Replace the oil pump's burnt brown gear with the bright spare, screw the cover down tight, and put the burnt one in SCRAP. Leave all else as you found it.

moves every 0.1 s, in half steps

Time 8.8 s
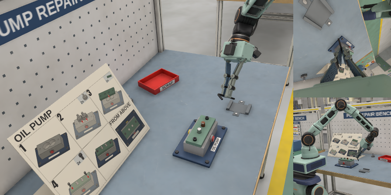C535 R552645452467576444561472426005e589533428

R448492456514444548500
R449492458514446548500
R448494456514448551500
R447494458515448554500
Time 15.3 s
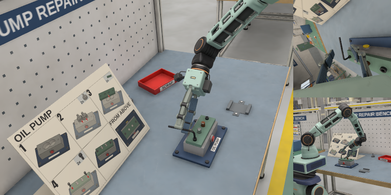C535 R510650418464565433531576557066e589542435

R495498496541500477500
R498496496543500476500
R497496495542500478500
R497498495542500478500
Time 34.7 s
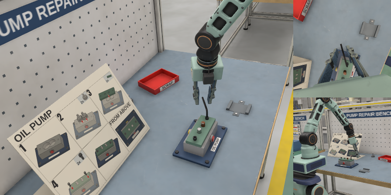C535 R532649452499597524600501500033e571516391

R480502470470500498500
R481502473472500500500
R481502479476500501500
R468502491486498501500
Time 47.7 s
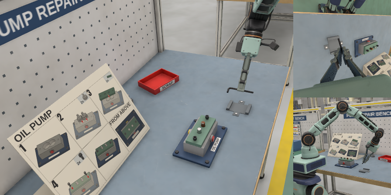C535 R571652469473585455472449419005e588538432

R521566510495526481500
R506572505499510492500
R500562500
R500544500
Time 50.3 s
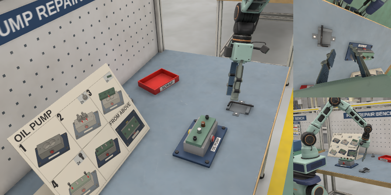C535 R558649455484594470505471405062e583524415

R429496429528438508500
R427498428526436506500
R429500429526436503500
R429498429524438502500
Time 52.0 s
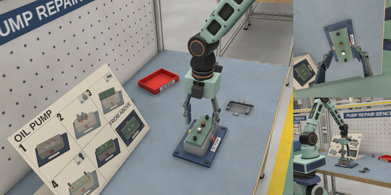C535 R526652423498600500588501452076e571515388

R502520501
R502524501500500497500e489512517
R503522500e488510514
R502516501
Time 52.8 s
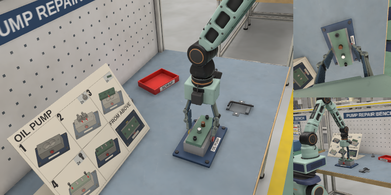C535 R526658423500600499588500452075e568518391

R500500500500500500500
hold
hold
hold
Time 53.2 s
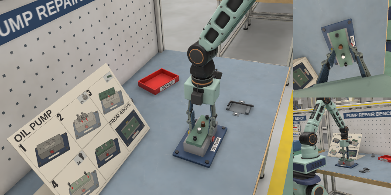C535 R526658423500600499587500452053e568518391

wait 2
R500496500
R500490500
R500486500
R500486500
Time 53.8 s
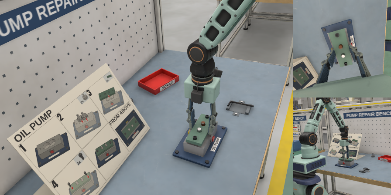C535 R526656423500600499587500452053e569517390

R500490500
hold
hold
hold
R500488500
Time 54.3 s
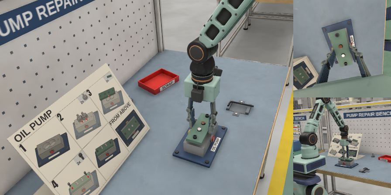C535 R526655423500600499587500452053e569516390

R500476500
R500460500
R496452505
R479454524
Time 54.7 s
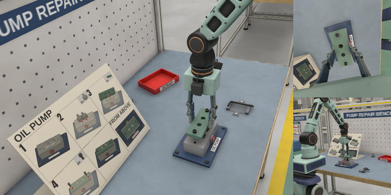C535 R526648423500600499587500452053e573513387

R459466546
R442486566
R434502575
R437514575
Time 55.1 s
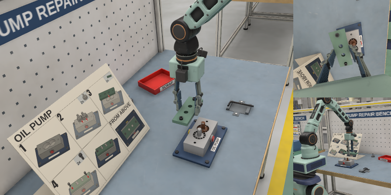C535 R514644436501600499587499452053e567519393

R439524569
R458550551
R476576529
R491586511
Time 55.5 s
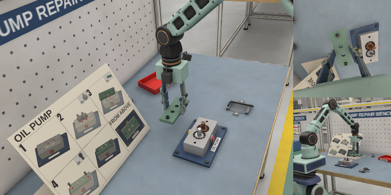C535 R505655447501600499587499451053e557531402

R497582500
R500564497
R501544498
R501524498
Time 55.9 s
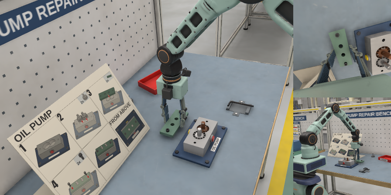C535 R504669448500600499587500451053e552538406

R501512498
hold
hold
hold
hold
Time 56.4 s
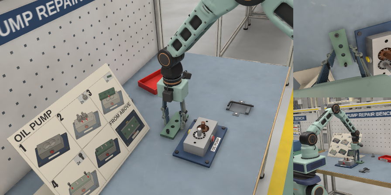C535 R505671447500600499587500451053e551539406

R500500500500500500514
hold
hold
hold
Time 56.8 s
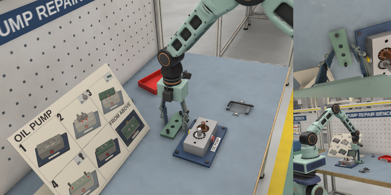C535 R505671447500600499587500451068e551539406

hold
hold
R500488500
R500474500
R500450500e521472491
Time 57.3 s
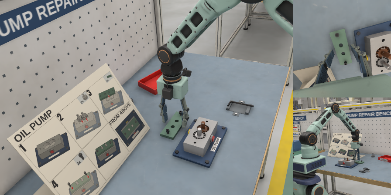C535 R505668447500600499587500451068e552537405

R501428498e528462485
R509416492500494500500e536452476
R523418482500486500462e543448471
R544442464500474500500e549446470
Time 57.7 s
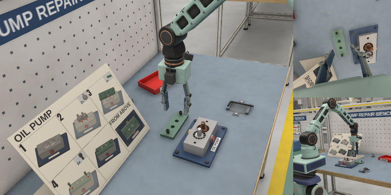C535 R507651445499600500590501456065e560527400

R561472447500462500500e553448471
R568490437501454498500e554454473
R570496439501454498500e552460473
R562502445498460499500
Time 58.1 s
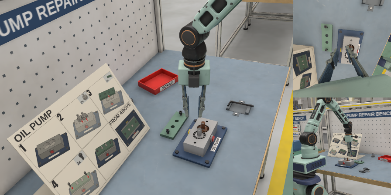C535 R523648431499600501599501490030e572517394

R551508454498466499500
R530516473498480499500
R511518491
R500514500
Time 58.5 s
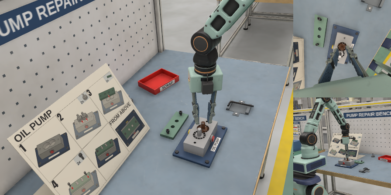C535 R528650427499600500600501502030e576514392

hold
hold
hold
hold
R500506500
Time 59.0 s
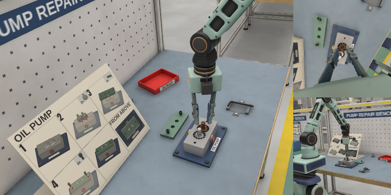C535 R528651427499600500600501502030e575515393

R500512500
R500522500
R500528500
R501526498498500499500
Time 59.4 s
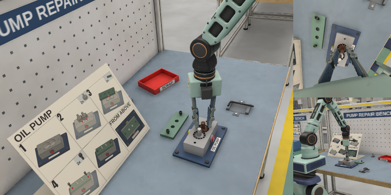C535 R528656427500600499600500502030e573517395

R500516500
R500508500
hold
hold
R500498500500500500470
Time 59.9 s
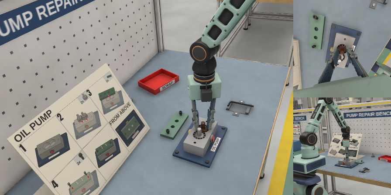C535 R528658427500600499600500502030e571518396

hold
R500500500
hold
hold
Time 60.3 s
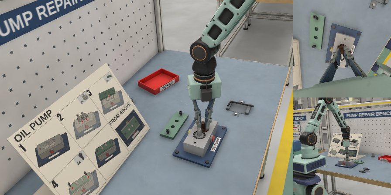C535 R528657427500600499600500502013e571518396

hold
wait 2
R500496500
R500488500
R500476500
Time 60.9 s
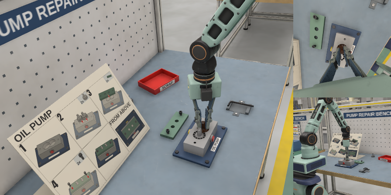C535 R528656427500600499600500502013e572517395

R500466500
R500456500
R498448506
R489452535500490500500
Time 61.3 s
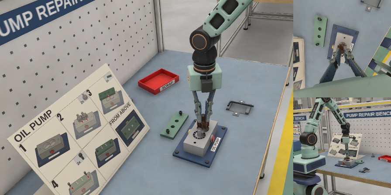C535 R528649427500600499600500502013e576514391

R482462568500480500500
R474482593500474500500
R471500603503470500500
R468508606503468500500
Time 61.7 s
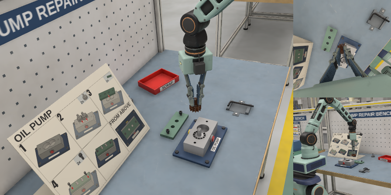C535 R523643445500600499598500520013e574518400

R470508608503468500500
R470508608502470501500
R471512603502470501500
R474528590502472501500
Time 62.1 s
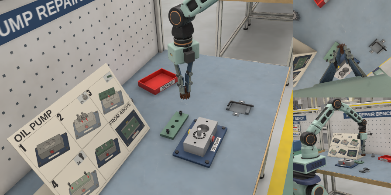C535 R516645468501600499591500542013e569531415

R478550573503478503500
R488570542504488501500
R496578515
R500566500
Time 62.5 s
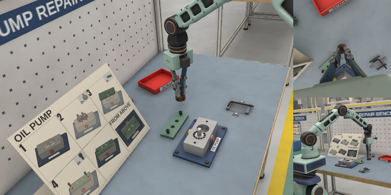C535 R513657478501600499585500552013e564544424

R500546497
R498524499
R498512499
hold
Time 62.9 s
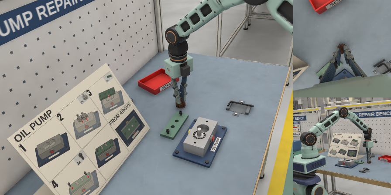C535 R513665478501600500586499552013e563547425

hold
R501506498500500500519
hold
hold
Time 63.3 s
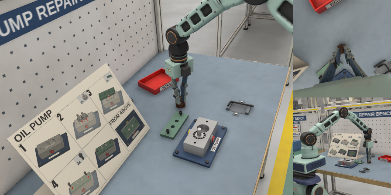C535 R513666478500600500586500552020e563547425

hold
R498500499
hold
hold
hold
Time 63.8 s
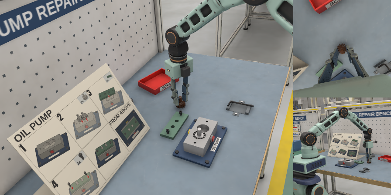C535 R513666478500600500586500552032e563547425

R500490500
R500480500
R500464500
R497452500
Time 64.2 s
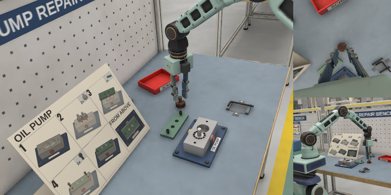C535 R513660478500600500586500552032e564544424

R482432503502496504500
R460422508504488508504
R430446515508480512500
R404482521513474516500
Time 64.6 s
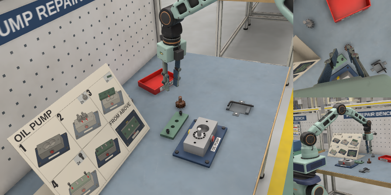C535 R502648480493600505579503561036e565540422

R390502522516472519500
R391504524517472520500e480538515
R391504524519470521500e478542513
R391504524519470521500e474544509
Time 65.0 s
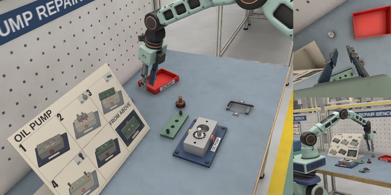C535 R481648485479597512566505575036e559549424

R393504522520472520500e468548507
R401506521520476517500
R423524517515480513500
R451538511511488509500
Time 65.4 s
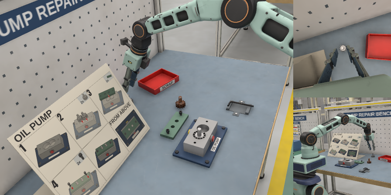C535 R460652489465592519550501587036e552561425

R478536508506494505500
R492524504
R497512500
R500506500
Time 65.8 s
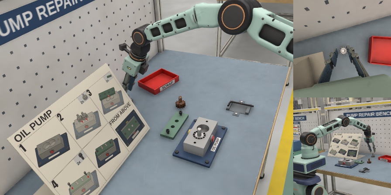C535 R458656490463591520548500588036e551566426

hold
hold
hold
R500506500
R501512498
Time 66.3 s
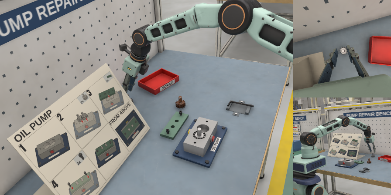C535 R458657490463591520548500588036e551566426

R503520500
R503524500
R503528500
R502528501502500501500
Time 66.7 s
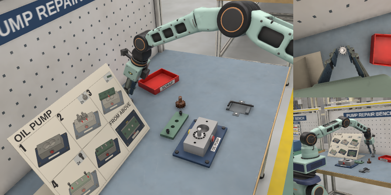C535 R458662490463591520548500588036e550568426

R502522501
R501514498
R501506498
hold
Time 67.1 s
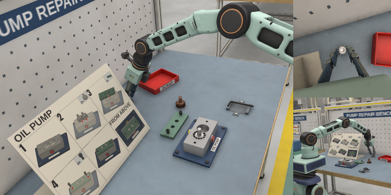C535 R459665490463591521548500588036e550569427

hold
R499500502500502500464
hold
hold
hold
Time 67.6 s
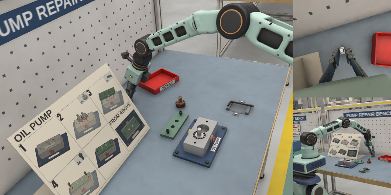C535 R459665490463591521549500587020e550569426

hold
hold
hold
hold
R501484498
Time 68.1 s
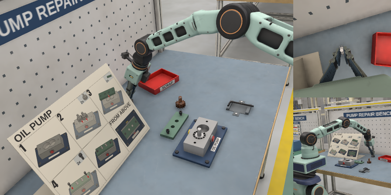C535 R459665490463591521549500587013e550569426

R501466498
R500434500
R503414497500498500500
R519410484500488497500
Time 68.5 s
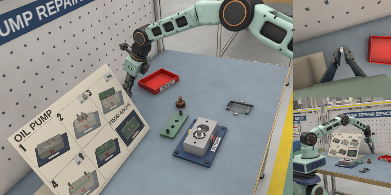C535 R459656490463590521549500587013e552562425

R536422470498478496500
R557448451498468493500
R573478438498458490500
R579494431498454490500
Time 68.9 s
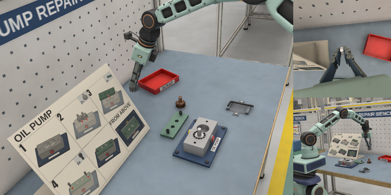C535 R470642480463592512528498596013e563545424

R579496431496454492500
R579498431496452492500
R579498431497452495500e572468511
R579498431497452497500
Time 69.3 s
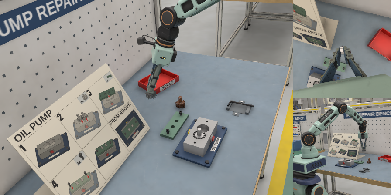C535 R487641465466594499493499600013e578535425

R579498431496452499500
R578498429494452500500
R579498431494452500500
R579496431495452503500
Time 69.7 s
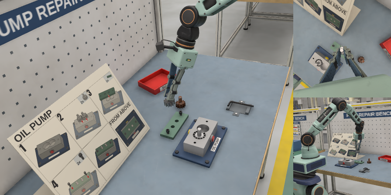C535 R504640450468594485459500591013e593530426

R579496431495452503500
R579496431495454506500
R576500431494454508500
R570512439494458508500
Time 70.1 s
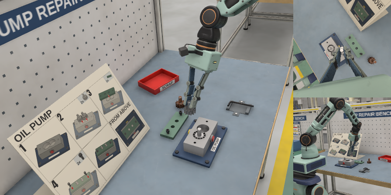C535 R521640435471592472431500572013e608527425

R557524448494466508500
R533536470496480505500
R512542489
R500536500
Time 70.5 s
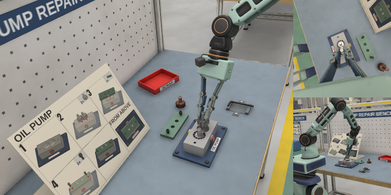C535 R529646428473590466420499560013e613531428

R499522502
hold
hold
R500500500
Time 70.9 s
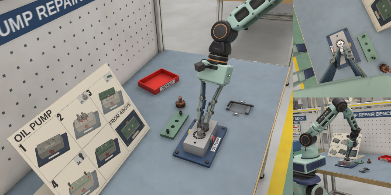C535 R529650428473590465420499560013e612532430

R500500500
hold
hold
R502502501
R500504503
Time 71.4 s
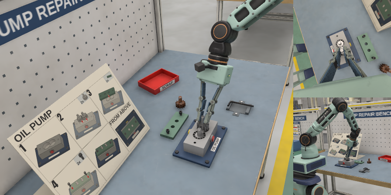C535 R529650428473590466420499560013e612532430

R500506503
R500506500
R500504500
R500504500501500498500
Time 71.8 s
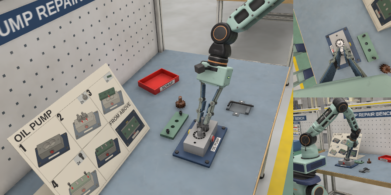C535 R529652428473590465420499560013e612533431

R502506501
R503506500
hold
R500506500
